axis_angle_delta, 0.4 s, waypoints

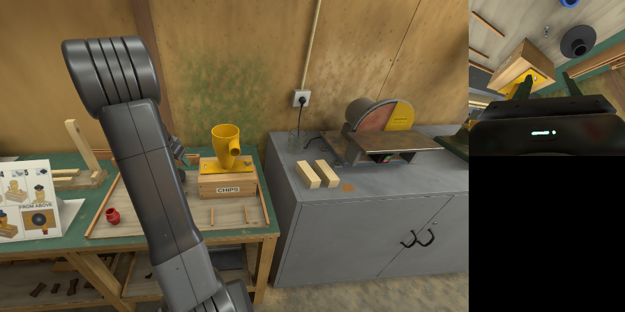R 596 -5 212, 28 -31 -91, 74 67 0, 60. Base. Camera -85 -24 729, 76 -23 -61, -29 -96 0

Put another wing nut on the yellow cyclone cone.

position: -0.2 1.4 -14.2; rotation: 0.01 -0.01 -1.00 11.6
base: 0.0 0.0 0.0
